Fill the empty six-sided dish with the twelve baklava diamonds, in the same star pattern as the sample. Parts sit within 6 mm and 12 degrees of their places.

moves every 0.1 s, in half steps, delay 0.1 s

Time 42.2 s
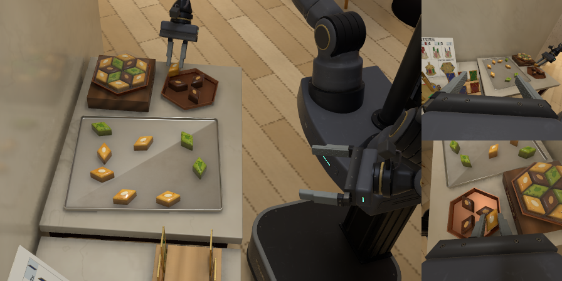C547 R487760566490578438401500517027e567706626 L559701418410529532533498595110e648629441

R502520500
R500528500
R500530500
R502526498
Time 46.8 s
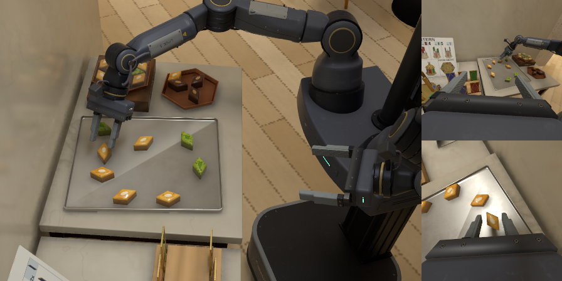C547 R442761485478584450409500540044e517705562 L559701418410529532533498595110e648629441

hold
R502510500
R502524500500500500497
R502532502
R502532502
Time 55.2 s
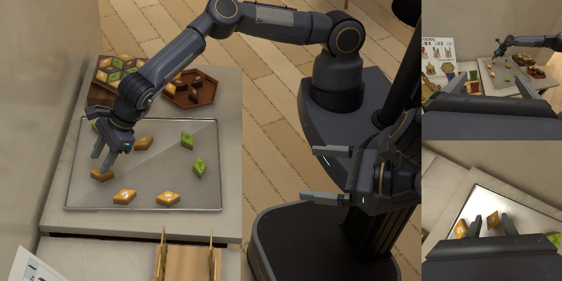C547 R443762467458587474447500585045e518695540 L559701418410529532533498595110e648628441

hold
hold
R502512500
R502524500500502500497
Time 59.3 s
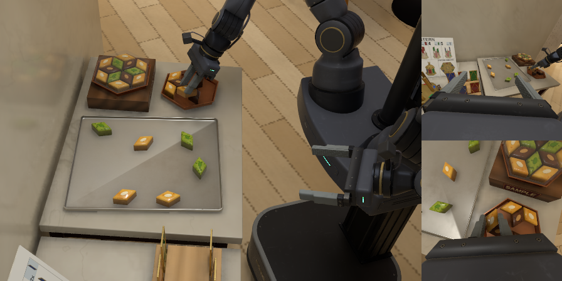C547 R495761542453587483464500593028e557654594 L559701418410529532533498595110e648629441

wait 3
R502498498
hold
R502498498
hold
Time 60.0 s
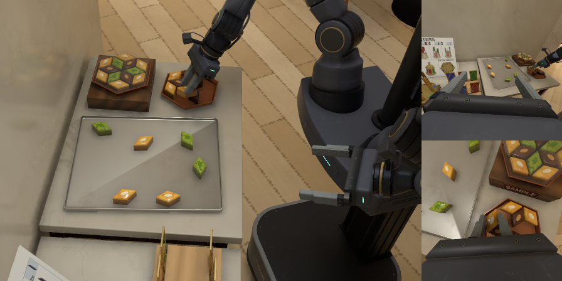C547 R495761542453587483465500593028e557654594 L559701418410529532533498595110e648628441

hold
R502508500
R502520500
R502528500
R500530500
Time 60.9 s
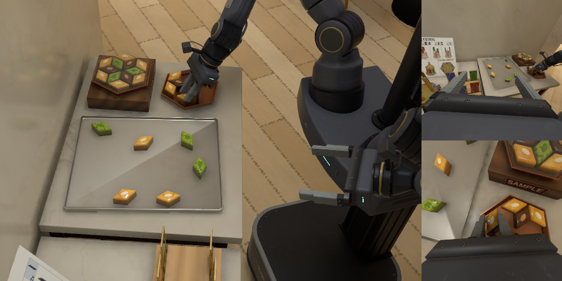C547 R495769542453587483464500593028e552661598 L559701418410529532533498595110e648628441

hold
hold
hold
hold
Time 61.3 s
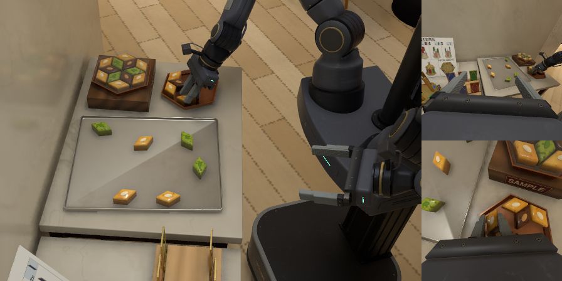C547 R495770542453587483464500593028e551662598 L559701418410529532533498595110e648628441

hold
hold
hold
R502480500
R498462494500502500504
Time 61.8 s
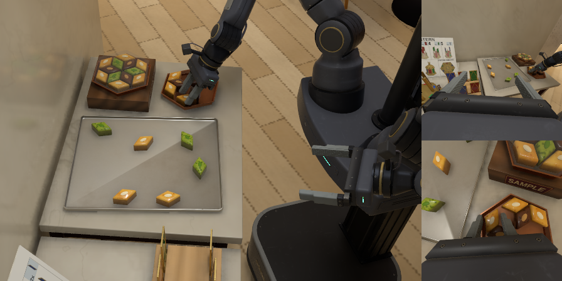C547 R495770542453587483464500593041e551662598 L559701418410529532533498595110e648629441

R486450473500506500500e508466470
R469450448500510498500e486482463
R455464425500512496500
R446480410500512496500
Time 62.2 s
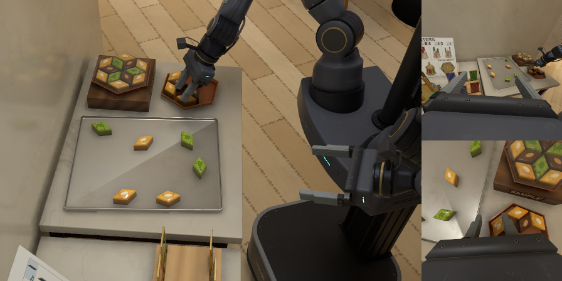C547 R491760534453587485469500595045e552656592 L559701418410529532533498595110e648629441

R442494406500512498500
R442496406500514498500
R442498406500514498500
R446500408500514498500
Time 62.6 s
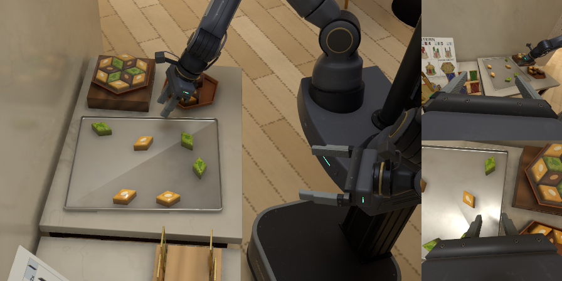C547 R478759515454588490478500598045e538663581 L559701418410529532533498595110e648629441

R451504419500512498500
R460506433500510500500e460542441
R473510456500508500500
R484512473
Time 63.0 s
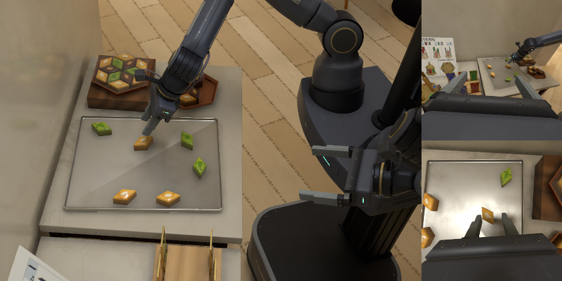C547 R469760499455589494487500599045e528671566 L559701418410529532533498595110e648628441

R493508489
hold
hold
hold
hold
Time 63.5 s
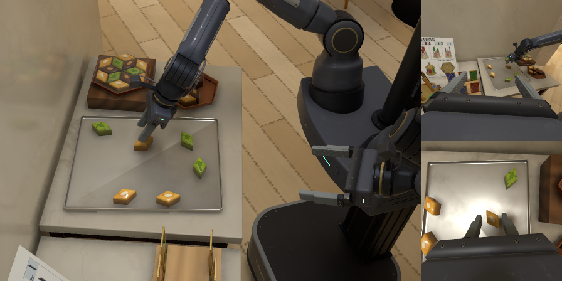C547 R467762497455589494488500599045e525675563 L559701418410529532533498595110e648628441

R502510500
R502522500500500500497
R502532500
R502532502
R502524502
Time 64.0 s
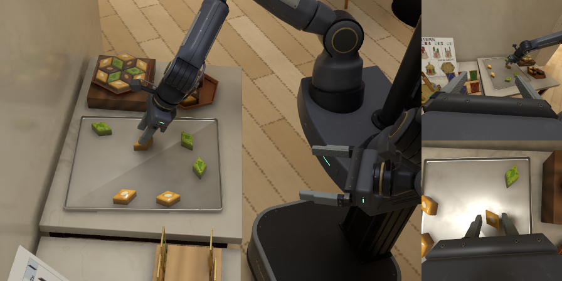C547 R467766496455589494488500599045e524677562 L559701418410529532533498595110e648628441

R502514502500500500497
hold
R502500500500502500497
hold
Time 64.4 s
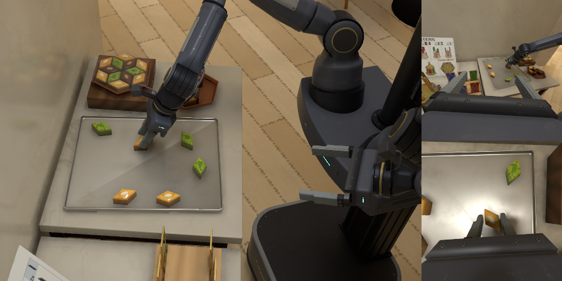C547 R467770497455589494488500599039e523678561 L559701418410529532533498595110e648628441

R502500500500500500497
hold
R502500500500500500497
hold
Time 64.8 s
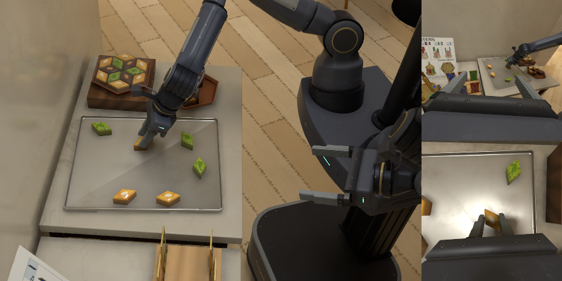C547 R467770497455589494488500599033e523678561 L559701418410529532533498595110e648628441

hold
hold
hold
R502480502500500500497
R506462506500498500496
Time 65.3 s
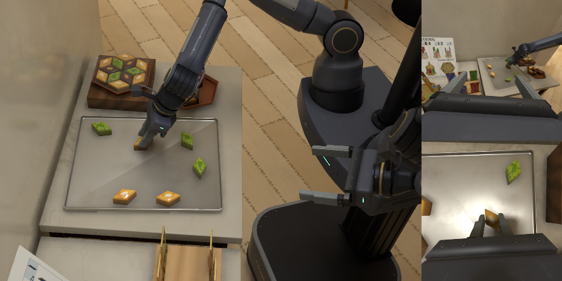C547 R467770497455589495488500599030e523678561 L559701418410529532533498595110e648628441

R520446525500496502508
R541446547500492502500
R559458570500490500508
R571480583500488498500
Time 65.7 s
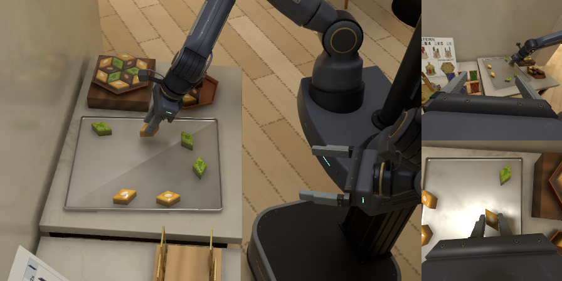C547 R473759503454589493484500599028e528671567 L559701418410529532533498594110e648628441

R574494587500488498500
R574498585500490500500e564458568
R576498589500490500500e570460563
R576500589500488500500
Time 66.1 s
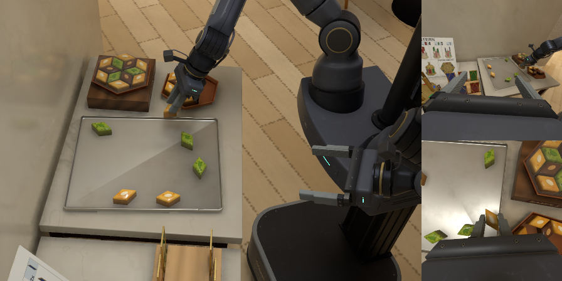C547 R488758521455589489477500597028e541660582 L559701418410529532533498594110e648628441

R574500585500488500500
R573502583500488498500
R563502574500490498500
R554506562500492500500
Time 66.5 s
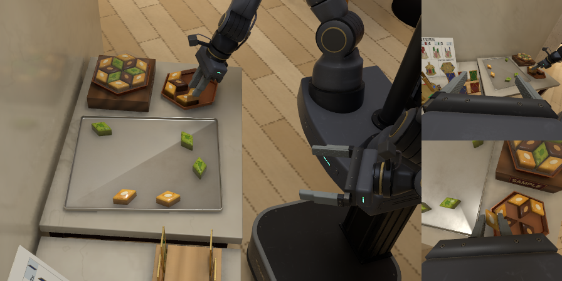C547 R503758539457589485468500595028e558650591 L559701418410529532533498594110e648628441

R539510545502494500500
R524510528
R511506513
R506502504500500500500
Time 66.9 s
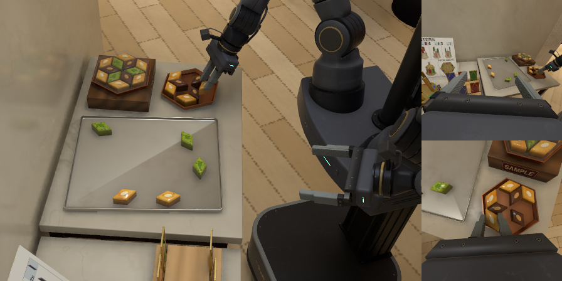C547 R510760547457589484465500594028e567646593 L559701418410529532533498595110e648628441

R502500500
hold
R500500500
R500510498
R500520494
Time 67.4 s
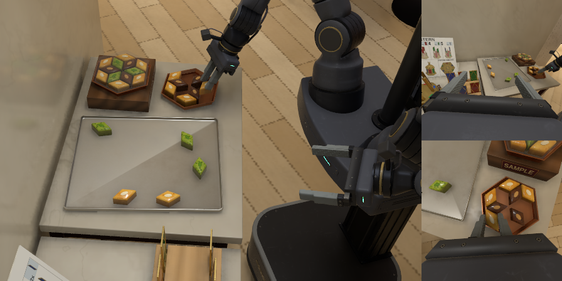C547 R510761547458589484465500594027e567647593 L559701418410529532533498595110e648628441

R500528494
R502530496
R502528500
R502522500
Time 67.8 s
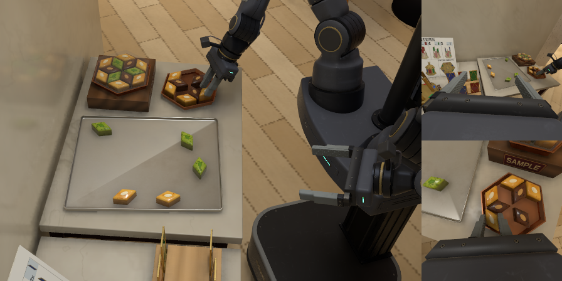C547 R510767546458589484465500594027e561653597 L559701418410529532533498595110e648628441

R500512500
R502506500500500500513
hold
hold
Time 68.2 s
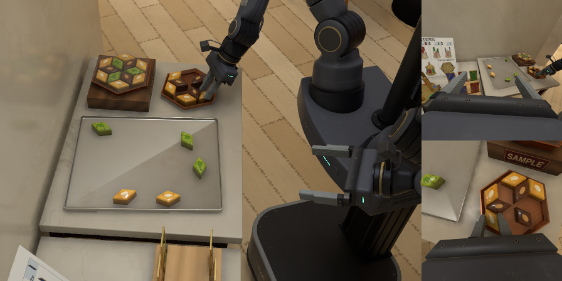C547 R510769546458589484465500594027e559657600 L559701418410529532533498595110e648628441

hold
hold
hold
hold
hold
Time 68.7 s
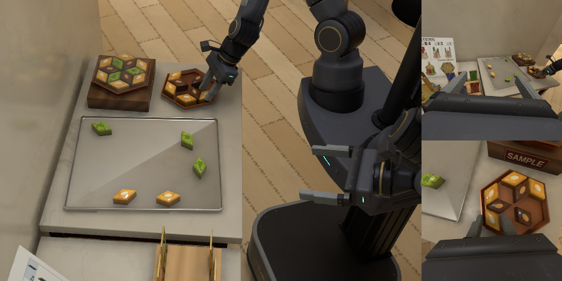C547 R510769546458589484465500594040e559657600 L559701418410529532533498595110e648628441

R500482500
R500464494500498500504
R494450470500496500500e518458465
R488450439500494500500
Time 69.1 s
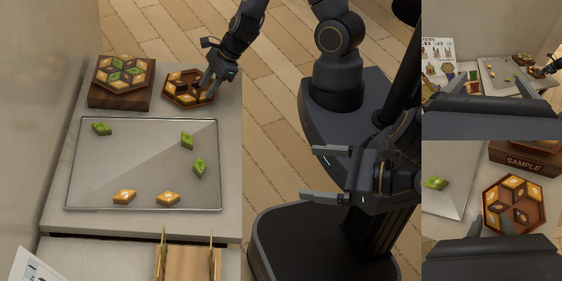C547 R510765545458589484464500593040e561653597 L559701418410529532533498595110e648628441

R480464412500492500500
R477482398500490500500
R475494392500490500500
R475496390500490502500
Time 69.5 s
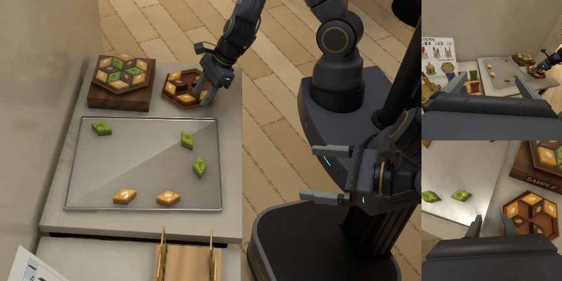C547 R505759527459589481459500591044e556651590 L559701418410529532533498595110e648628441

R477498390500490502500e427542453
R477498390500490500500
R477498392498490500500
R475498390498490500500
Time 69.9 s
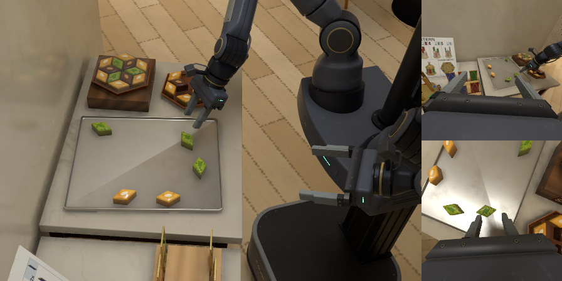C547 R500759504460589479452500588044e541659580 L559701418410529532532498595110e648629441

R475498392500490502500
R477498394500490502500
R477498392500490500500e459542425
R475498394500490500500e465544425
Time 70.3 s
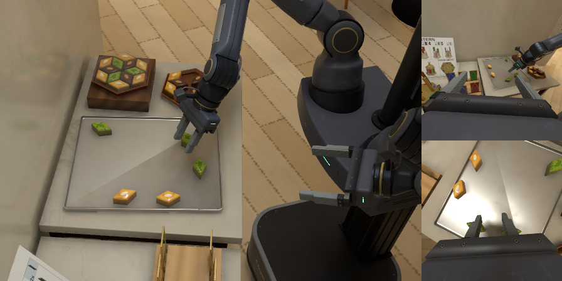C547 R495759481462589476446500584044e530666564 L559701418410529532533498595110e648628441

R475498394498490502500e471542422
R477500394498490502500e479540420
R480502408500492500500e485538427
R485506425500494500500
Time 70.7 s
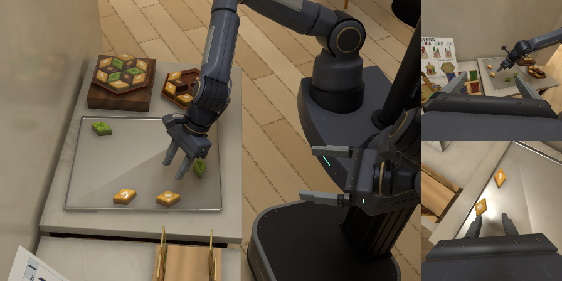C547 R489759459464589473440500580044e524675548 L559701418410529532532498595110e648628441

R489510449498496502500
R494514474498496502500
R497508490
hold
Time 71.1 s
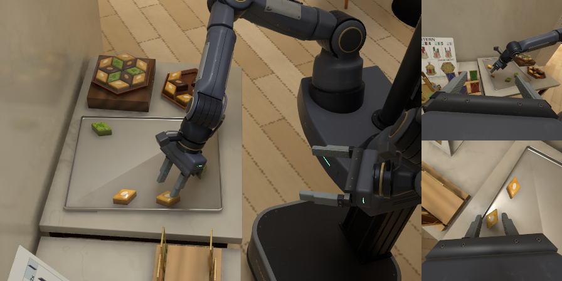C547 R487762449465589472437500578044e522681538 L559701418410529532533498595110e648628441

hold
hold
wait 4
R500510502
R500522502500500500497
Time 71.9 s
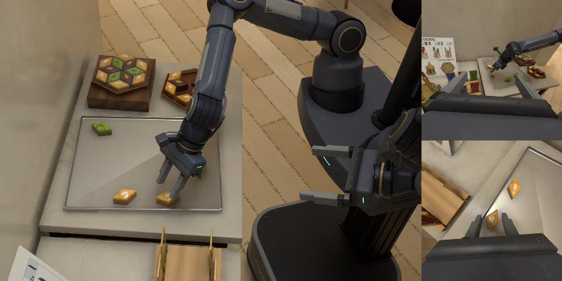C547 R487762449464589471437500578044e522682538 L559701418410529532533498595110e648628441

R502532502
R502530502
R502524502500500500497
R500514502
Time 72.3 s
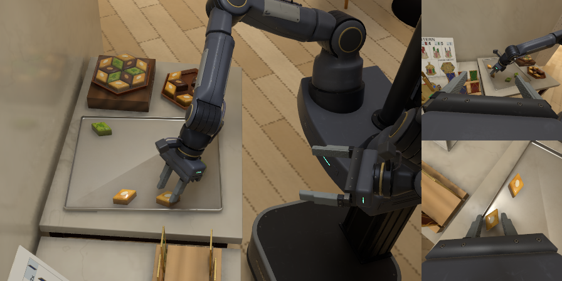C547 R487768449465589472437500578041e521684537 L559701418410529532533498595110e648628441

R502506502500500500497
hold
R502498502500500500497
R502498500
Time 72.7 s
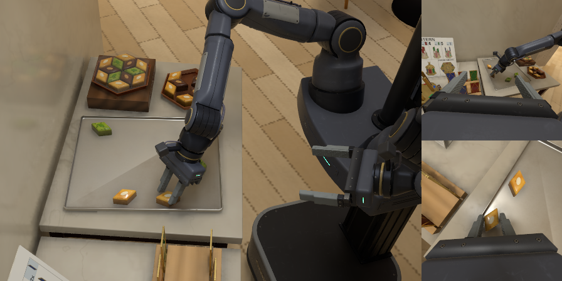C547 R487770449465589472437500578036e521685536 L559701418410529532533498595110e648628441

R502498500500500500497
hold
hold
hold
hold
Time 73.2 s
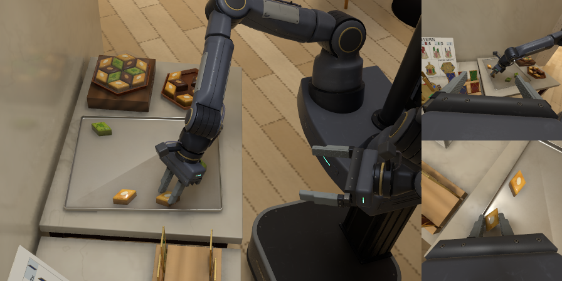C547 R487770449465589472437500578031e521686536 L559701418410529532533498595110e648628441

R502480502
R503462508500504500497
R508446533500514500496
R514444561500524500508
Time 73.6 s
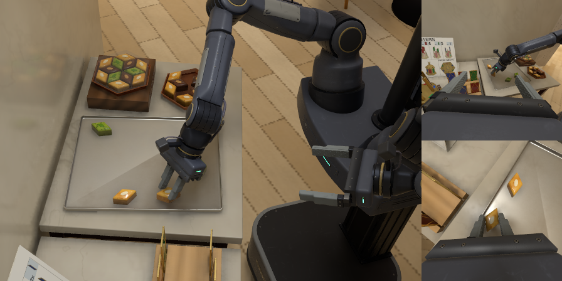C547 R487765450464589473439500579031e521683537 L559701418410529532533498595110e648628441

R518460591500532500500
R523480610500538500500e520450563
R524494616500538500500
R526498618500538500508
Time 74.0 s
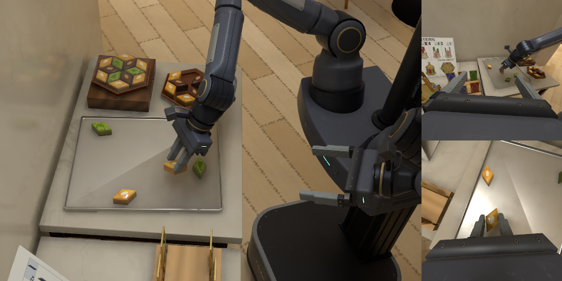C547 R491758469458589482460500592029e525672548 L559701418410529532533498594110e648628441

R526500616500538500500
R526500616500540500500
R526500616502538500500
R526500616502538498500e532470554
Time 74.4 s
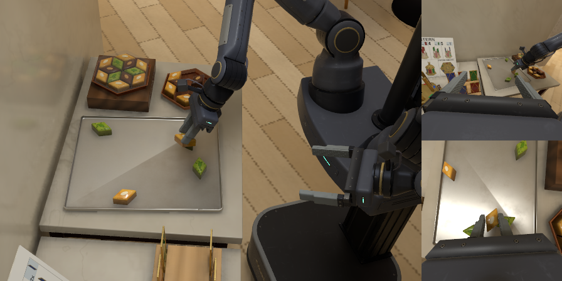C547 R497758493455589493486501599029e532663560 L559701418410529532533498594110e648628441

R526500616500538498500e536472555
R526498616500538500500e541470553
R528498616502538500500e545470547
R528500614502538500500
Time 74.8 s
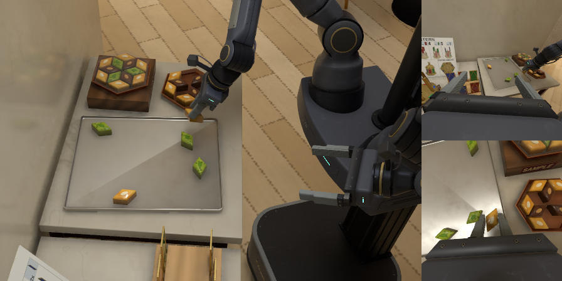C547 R502758518455589506514500599028e540656572 L559701418410529532533498594110e648628441

R528500616500540500500
R528498616500540500500
R528498614500538500500
R527500610500536500500
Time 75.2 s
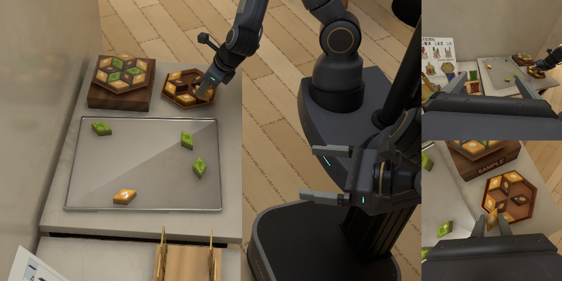C547 R508758542458589518541500591028e551650580 L559701418410529532533498594110e648628441

R523502598500532500500
R521506582500528500500
R514508557502520500500
R510510535502512500500
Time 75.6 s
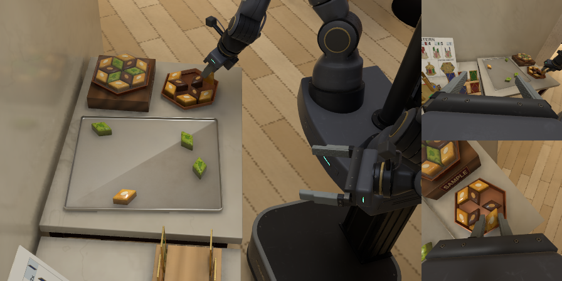C547 R512759561463589527560501580028e560645585 L559701418410529532533498595110e648628441

R507506517500506498500
hold
R502498500500500500500
hold
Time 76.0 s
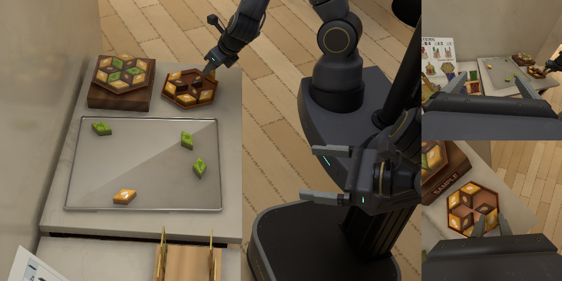C547 R513760564465589528563500577028e561645586 L559701418410529532533498595110e648628441

hold
hold
hold
R502500498
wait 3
